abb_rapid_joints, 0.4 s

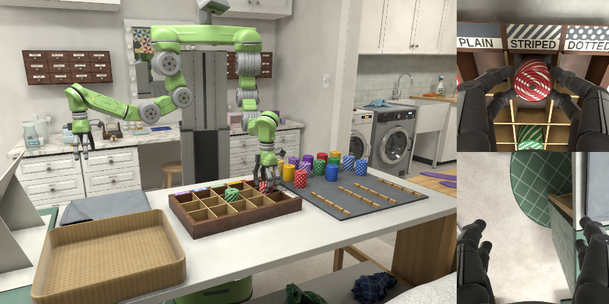R joints 74 -22 78 59 113 155 39, 178 -558 176, 0 0 -100, 100 1 0, 126, tips 18 -74 147, 18 74 147, -18 74 147, -18 -74 147. L joints -5 -10 52 63 131 133 -29, 481 175 73, 0 0 -100, 96 26 0, 50, tips 19 33 146, 18 -33 146, -18 -31 147, -18 31 147. Torso joints 759. Base. Camera 1569 -197 535, -94 19 -27, 20 98 -1
T_ROB_R: MoveAbsJ [73.6,-22.0,77.8,58.7,113.3,155.2,39.1], vmax, fine, tool0;
T_ROB_R: g_MoveTo 126.1;
T_ROB_R: Set_thumb [18.4,-73.9,146.7];
T_ROB_R: Set_index [18.4,73.7,146.7];
T_ROB_R: Set_middle [-18.4,73.7,146.7];
T_ROB_R: Set_ring [-18.4,-73.7,146.7];
T_ROB_L: MoveAbsJ [-4.6,-10.3,51.9,63.0,130.6,132.9,-29.2], vmax, fine, tool0;
T_ROB_L: g_MoveTo 49.6;
T_ROB_L: Set_thumb [18.7,32.7,146.1];
T_ROB_L: Set_index [18.4,-32.8,146.1];
T_ROB_L: Set_middle [-18.4,-31.4,146.6];
T_ROB_L: Set_ring [-18.4,30.8,146.6];
Set_torso [758.8];
Set_base [0.0,0.0,0.0];

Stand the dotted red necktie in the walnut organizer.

T_ROB_R: Set_thumb [18.4,-73.8,146.7];
T_ROB_R: Set_index [18.4,73.6,146.7];
T_ROB_R: Set_middle [-18.4,73.6,146.7];
T_ROB_R: Set_ring [-18.4,-73.6,146.7];
T_ROB_L: MoveAbsJ [-4.6,-10.9,54.1,62.8,128.9,135.4,-30.9], vmax, fine, tool0;
T_ROB_L: g_MoveTo 51.6;
T_ROB_L: Set_thumb [18.7,33.7,146.1];
T_ROB_L: Set_index [18.4,-34.3,146.1];
T_ROB_L: Set_middle [-18.4,-33.3,146.6];
T_ROB_L: Set_ring [-18.4,33.8,146.6];
